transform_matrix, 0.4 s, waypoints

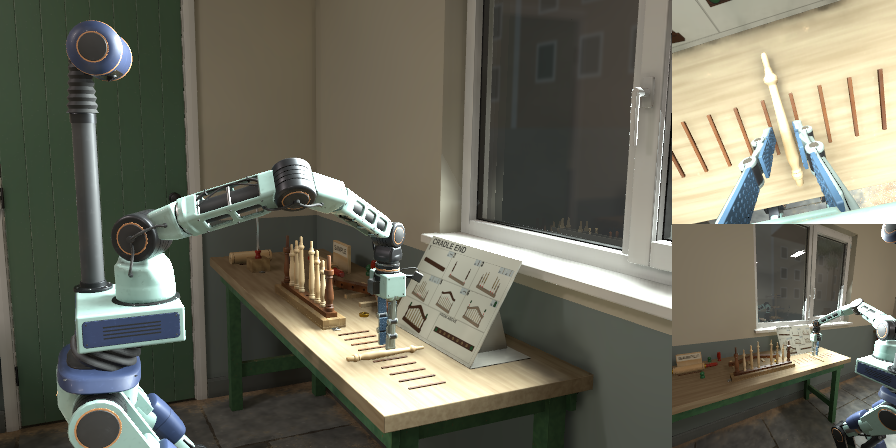R 629 -36 50, 0 0 -100, 1 -100 0, 30. Base. Camera -91 -1441 592, 38 92 -15, 93 -38 0
matrix: 1.000 0.014 -0.002 0.629 0.014 -1.000 0.002 -0.036 -0.002 -0.002 -1.000 0.050; gripper: 0.030
base: 0.000 0.000 0.000

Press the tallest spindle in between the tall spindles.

matrix: 1.000 0.014 -0.001 0.629 0.014 -1.000 0.001 -0.036 -0.001 -0.001 -1.000 0.026; gripper: 0.029
